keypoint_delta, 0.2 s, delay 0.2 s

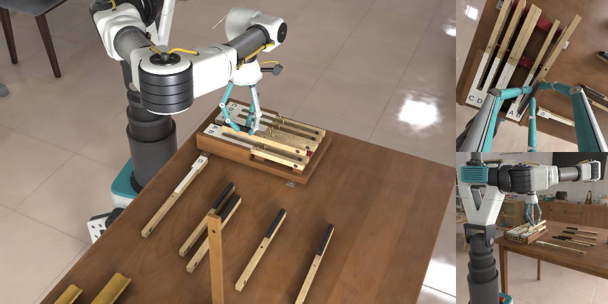R 34 925 1163, 2 100 -8, -52 -6 -85, 22, tips 0 -6 199, 19 12 199, -20 12 200. Base. Camera 1764, -1 66 75, 100 2 0

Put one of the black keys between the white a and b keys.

R500504500493499491509501515t500515494i495489497m506488497 B500500500
